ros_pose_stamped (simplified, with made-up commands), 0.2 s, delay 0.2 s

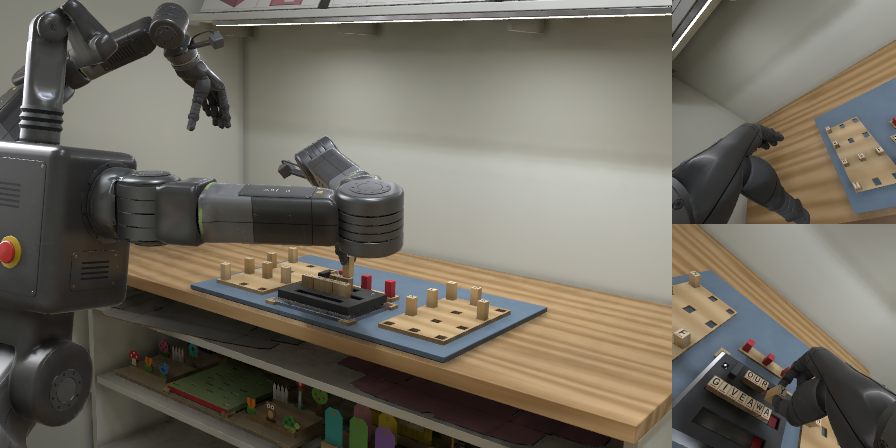R 484 -339 111, 1 0 -100, 98 -21 1, 4, tips 15 33 124, 16 59 125, 6 45 63, -10 42 56, -22 42 51. L 514 17 345, 0 0 -100, -100 0 0, 96, tips 15 12 123, 21 -106 124, 4 -106 125, -13 -107 122, -28 -104 102. Base. Camera -835 -1013 466, 87 46 -19, 48 -88 2
right_pose: {position: {x: 0.4836, y: -0.3385, z: 0.1112}, orientation: {x: 0.777, y: 0.629, z: 0.004, w: 0.004}}
right_gripper: {position: 0.0039}
right_thumb: {thumb_x: 0.0154, thumb_y: 0.0331, thumb_z: 0.1238}
right_index: {index_x: 0.0161, index_y: 0.0593, index_z: 0.1249}
right_middle: {middle_x: 0.0064, middle_y: 0.0449, middle_z: 0.0628}
right_ring: {ring_x: -0.0098, ring_y: 0.0421, ring_z: 0.0558}
right_little: {little_x: -0.0218, little_y: 0.0417, little_z: 0.0507}
left_pose: {position: {x: 0.5138, y: 0.0169, z: 0.3451}, orientation: {x: 0.707, y: -0.707, z: -0.001, w: 0.001}}
left_gripper: {position: 0.0960}
left_thumb: {thumb_x: 0.0151, thumb_y: 0.0120, thumb_z: 0.1231}
left_index: {index_x: 0.0211, index_y: -0.1057, index_z: 0.1242}
left_middle: {middle_x: 0.0040, middle_y: -0.1062, middle_z: 0.1253}
left_ring: {ring_x: -0.0125, ring_y: -0.1069, ring_z: 0.1215}
left_little: {little_x: -0.0281, little_y: -0.1044, little_z: 0.1022}
base: {forward: 0.0000, left: 0.0000, turn_left: 0.000}

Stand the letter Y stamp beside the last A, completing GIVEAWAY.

right_pose: {position: {x: 0.4592, y: -0.3627, z: 0.1107}, orientation: {x: 0.777, y: 0.629, z: 0.002, w: 0.002}}
right_gripper: {position: 0.0000}
right_thumb: {thumb_x: 0.0168, thumb_y: 0.0429, thumb_z: 0.1204}
right_index: {index_x: 0.0175, index_y: 0.0501, index_z: 0.1219}
right_middle: {middle_x: 0.0064, middle_y: 0.0449, middle_z: 0.0626}
right_ring: {ring_x: -0.0106, ring_y: 0.0435, ring_z: 0.0553}
right_little: {little_x: -0.0215, little_y: 0.0417, little_z: 0.0506}
left_pose: {position: {x: 0.5139, y: 0.0173, z: 0.3452}, orientation: {x: 0.707, y: -0.707, z: -0.001, w: 0.000}}
